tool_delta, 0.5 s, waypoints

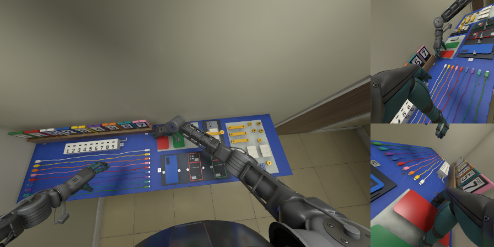R -153 809 226, -3 100 8, -99 -2 -13, 87, tips 15 -4 124, 23 98 125, 6 98 125, -10 40 66. L -423 662 -27, 0 100 0, -44 0 -90, 96, tips 15 12 123, 21 -106 124, 4 -106 125, -13 -107 122. Base. Head -9 69. Camera 818, 0 93 36, 100 0 0

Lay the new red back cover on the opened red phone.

R500500500500500500488t500507500i500493500m500493500r500500500 L500500500 B500500500 E499500
